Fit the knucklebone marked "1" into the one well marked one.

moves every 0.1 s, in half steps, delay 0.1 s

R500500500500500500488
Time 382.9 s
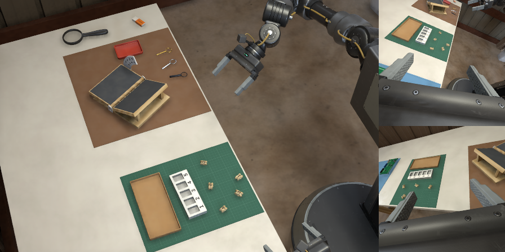C553 R520855556432547444440508580110e587842650 L555839410462548579587491548110e643823356

R495504490500498498500
R485512473502496496475
R483522447504492492500
R486530421508488490487
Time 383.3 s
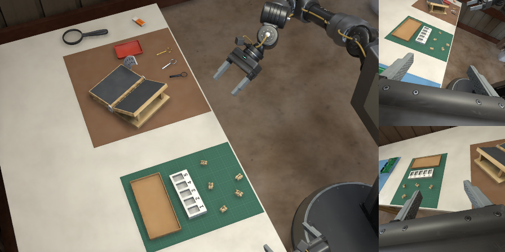C553 R519856553433549444439508579085e584844647 L555839410462548579587491548110e643823356

R499534404511486489500e406514413
R513536397511486487488e412488419
R527538395511488489500e418472420
R535542398513488489488e422468416
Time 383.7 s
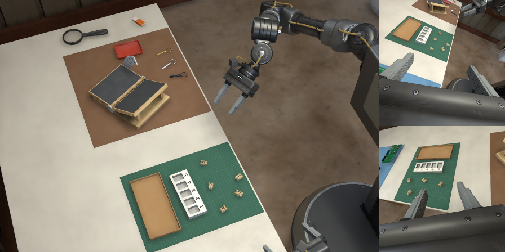C553 R519863533444558441433509573061e567848631 L555839410462548579587491548110e643823356

R539546404512490491500e430464412
R539550406512494491488e433460406
R541556410512496493500e439460401
R538560414514496495500e445460393
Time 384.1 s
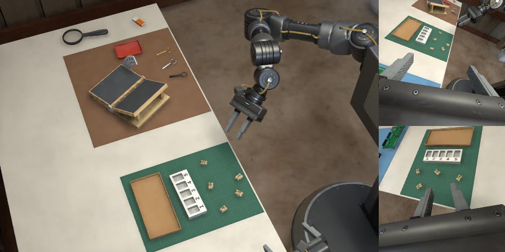C553 R526873513451566444429507570036e552841613 L555839410462548579587491548110e643823356

R532566424514498497500e455468398
R523568439514500497500e469486406
R512566455510500499500e486506429
R504556470508500498500e494524456
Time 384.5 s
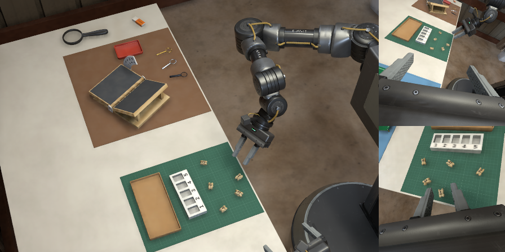C553 R532887498453573450428502570036e542835593 L555839410462548579587491548110e643823356

R499544484
R499530490502502500500
R498518496
R500506498500500500500
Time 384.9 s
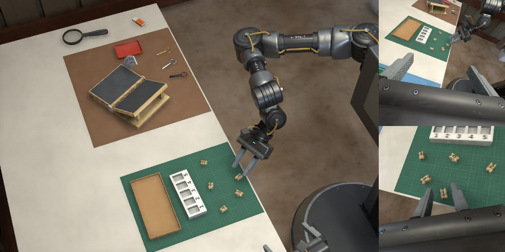C553 R532895495453574452429500570036e542840586 L555839410462548579587491548110e643823356

hold
hold
R498510496
R494522492500500500497
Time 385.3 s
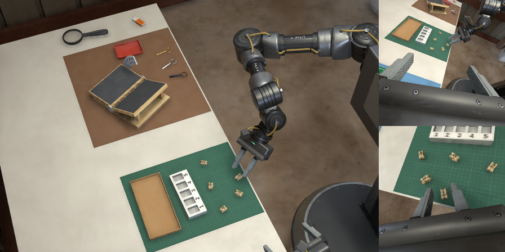C553 R532895495453574452429500570036e542841586 L555839410462548579587491548110e643823356

R494530492
R494530496500502500500
R498522498500502500497
R500514500
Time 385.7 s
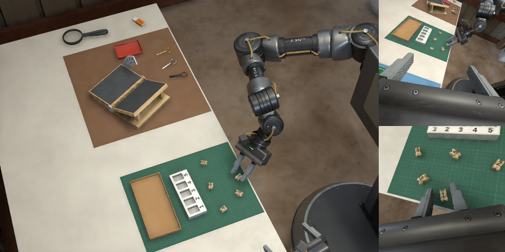C553 R530901493453574453429500571030e543846586 L555839410462548579587491548110e643823356

R500506500500500500497
R500502500
hold
R500500500500500502497
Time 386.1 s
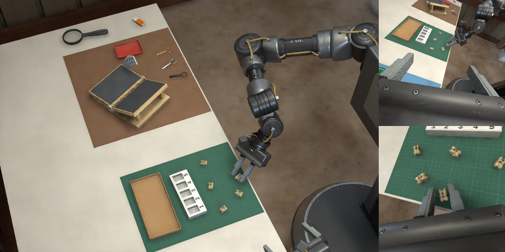C553 R530902493453574453429500571027e544847586 L555839410462548579587491548110e643823356

R500500500
R500500500500500500497
hold
R500500500500500500497
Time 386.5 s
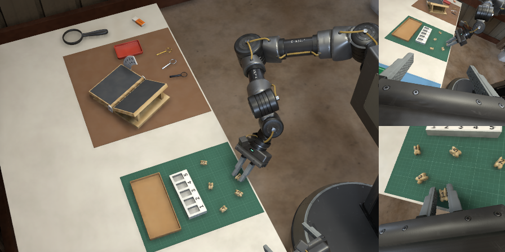C553 R530902493452574453429500571021e544848586 L555839410462548579587491548110e643823356

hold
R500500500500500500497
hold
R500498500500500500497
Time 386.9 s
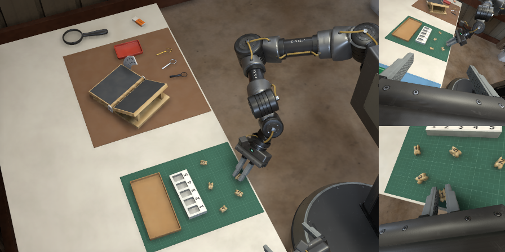C553 R530903493452574453429500571015e544848586 L555839410462548579587491548110e643823356

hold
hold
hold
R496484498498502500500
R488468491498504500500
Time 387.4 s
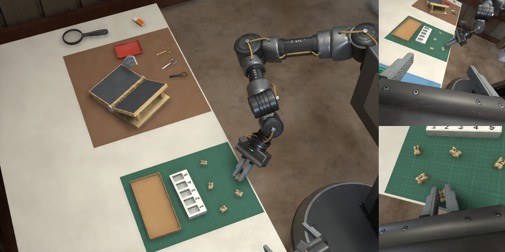C553 R530902493452574453429500571014e544847586 L555839410462548579587491548110e643823356

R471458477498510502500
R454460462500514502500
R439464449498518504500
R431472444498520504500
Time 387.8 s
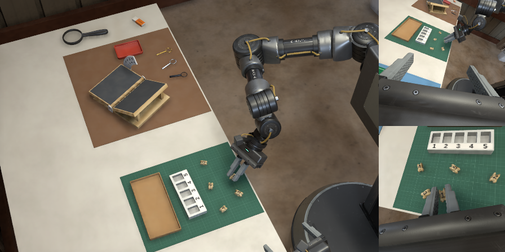C553 R523894488448573456435500576015e541842579 L555839410462548579587491548110e643823356

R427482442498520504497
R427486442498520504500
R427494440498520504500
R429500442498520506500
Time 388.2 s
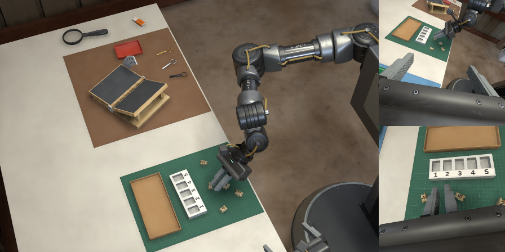C553 R509891476441571462446500584008e540839566 L555839410462548579587491548110e643823356

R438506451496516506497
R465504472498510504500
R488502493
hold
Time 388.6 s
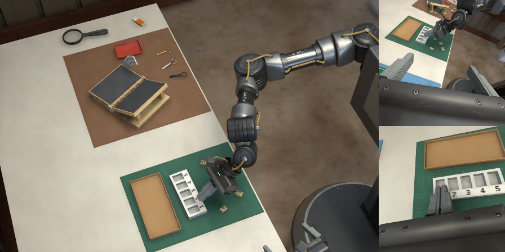C553 R499892468436570467454500589001e541839554 L555839410462548579587491548110e643823356

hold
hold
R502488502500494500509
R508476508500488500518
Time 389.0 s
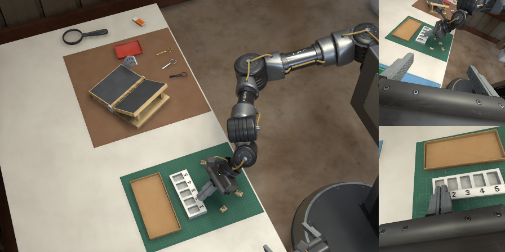C553 R499891468436569467454500589001e541839554 L555839410462548579587491548110e643823356

R521472523500480498500
R538480534500474498520
R548490542502470498500
R554498547502468498509
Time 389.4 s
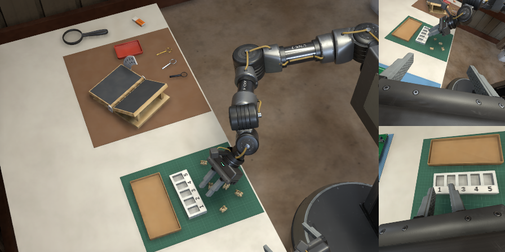C553 R504887473442570458441500581027e540837562 L555839410462548579587491548110e643823356

R556508547500466498500
R556514545500466498500
R550520539500468498500
R542524532500472498500
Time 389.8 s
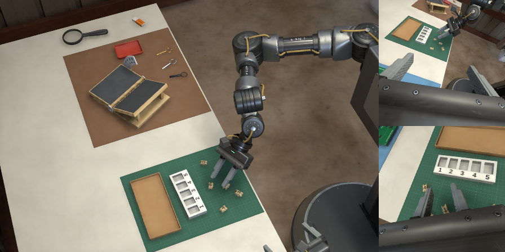C553 R515888482453570447425499566036e540838579 L555839410462548579587491548110e643823356

R531530524500478498500
R521528513500482498500
R510524506
R504520502502494500500
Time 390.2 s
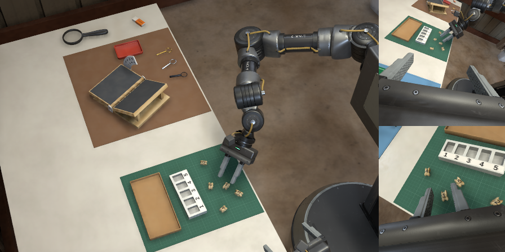C553 R521893486462571441416500554036e543843590 L555839410462548579587491548110e643823356

R500512500
hold
hold
hold
R498510496
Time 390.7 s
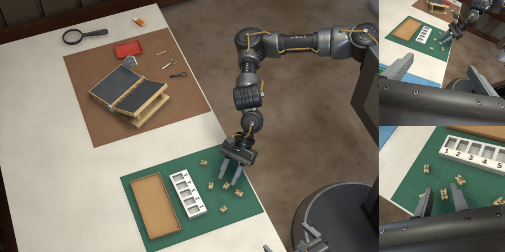C553 R521896486463571441415499553036e544844590 L555839410462548579587491548110e643823356

R496520492498502498497
R496528492
R496528494
R498520496500500500497
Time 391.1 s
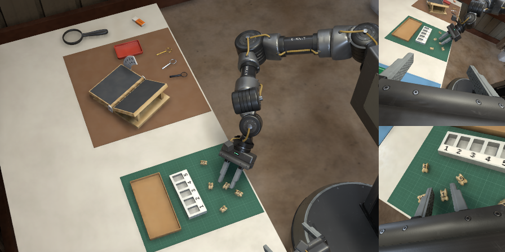C553 R520900485463571440415501553033e544847589 L555839410462548579587491548110e643823356

R500514498
R502506500500500502497
hold
hold
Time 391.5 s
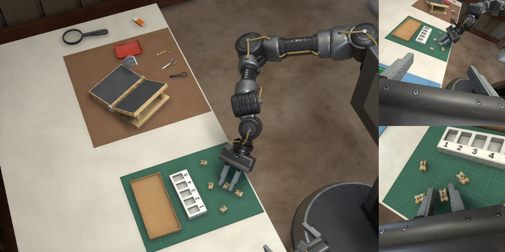C553 R520902484463571441415500553027e545849589 L555839410462548579587491548110e643823356

R500498500500500500497
hold
R500500500500500500497
R500500500
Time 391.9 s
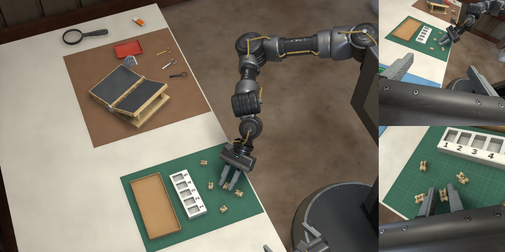C553 R520902484463571441415500553021e545849589 L555839410462548579587491548110e643823356

R500500500500500500497
hold
R500500500500500500497
hold
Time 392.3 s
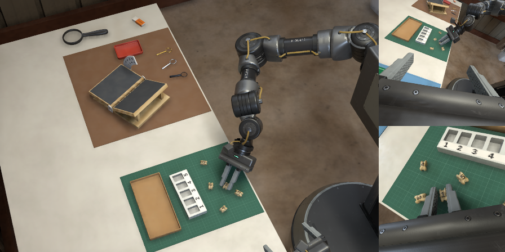C553 R520902484463571441415500553015e545849589 L555839410462548579587491548110e643823356

R500500500500500500497
hold
hold
hold
R496484498500504500500
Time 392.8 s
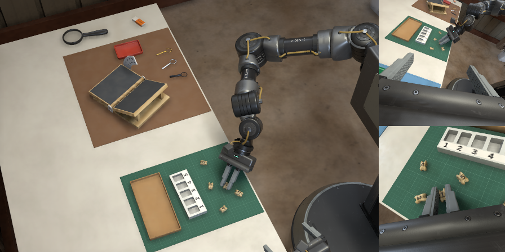C553 R520902484463571441415500553014e545849589 L555839410462548579587491548110e643823356

R490468494498510500500
R475454479498520502500
R460456468498530502500
R446460455498534502500
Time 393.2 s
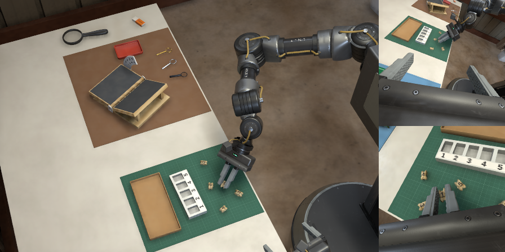C553 R517896482457570444421500561014e543846586 L555839410462548579587491548110e643823356

R438472451500536502500
R433484447500538504500
R433492447498538504500
R438502451498536504500
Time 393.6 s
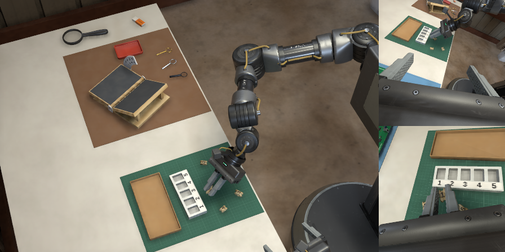C553 R504891472443569456439500579014e541842568 L555839410462548579587491548110e643823356

R446510459498532504500
R458518468500526502500
R469522476500520502500
R483522487500514502500
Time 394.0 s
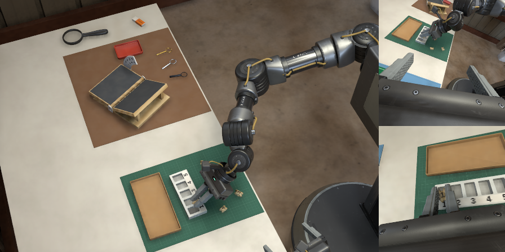C553 R494893464434568468456500590014e542842552 L555839410462548579587491548110e643823356

R492518496
R498510500
R500504500
hold
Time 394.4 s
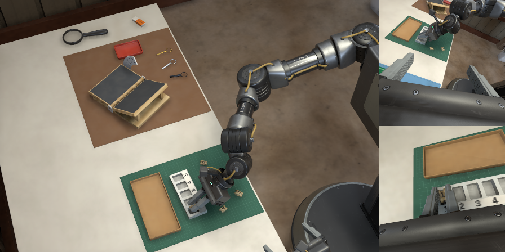C553 R492896462432567471460500592014e544844547 L555839410462548579587491548110e643823356

hold
hold
R500502500
R498506500
R498508500498500502500
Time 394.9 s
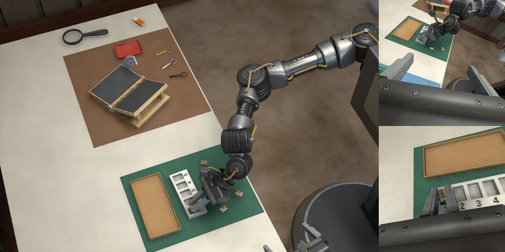C553 R492897462432567471460500592014e544844547 L555839410462548579587491548110e643823356

R498510500
R500510500
R500510500
R500508500
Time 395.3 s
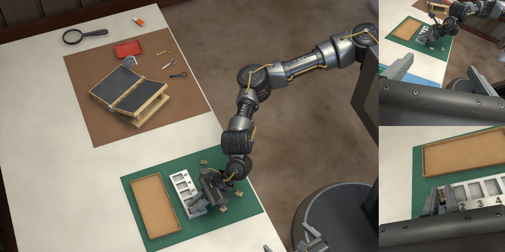C553 R492899462432567470460500592014e544845548 L555839410462548579587491548110e643823356

R500506500
R500504500
hold
hold
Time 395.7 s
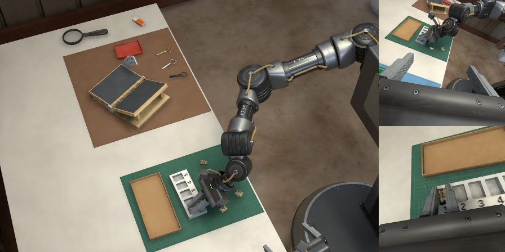C553 R491900462432567470460500592014e544846548 L555839410462548579587491548110e643823356

hold
R502500502500500500511
hold
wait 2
R500492500500500500512
